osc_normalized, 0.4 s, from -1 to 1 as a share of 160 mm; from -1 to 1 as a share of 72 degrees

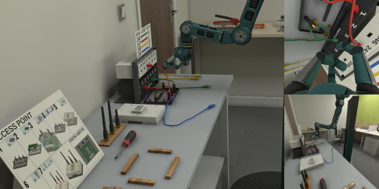R 517 203 923, 63 28 -72, 66 28 69, 35, tips 0 30 107, 20 12 153, -20 12 152. Base. Camera -857 1804 1556, 66 -67 -34, -73 -68 -8

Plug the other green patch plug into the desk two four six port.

[-0.385, -0.197, 0.356, 0.044, -0.056, -0.199, 0.53, 0.000, 0.000, 0.000, 0.000, 0.000, 0.000, 0.000, 0.000, 0.000, 0.000, 0.000, 0.000]
